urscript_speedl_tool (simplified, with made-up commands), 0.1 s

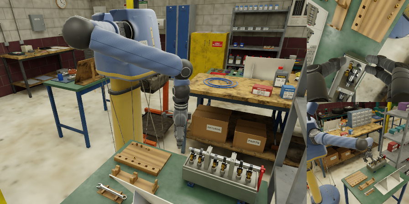R 117 571 813, 0 100 -1, 11 1 99, 49, tips 0 -43 171, 15 29 160, -15 29 160. Camera 763, -1 41 91, 100 2 0

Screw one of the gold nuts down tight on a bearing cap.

speedl(in_tool([0.123, 0.044, 0.060, 0.00, 0.04, -0.51]), a=5)
rq_move(205)
set_thumb([0.000, 0.034, -0.011])
set_index([0.000, 0.000, 0.000])
set_middle([0.000, -0.011, 0.000])
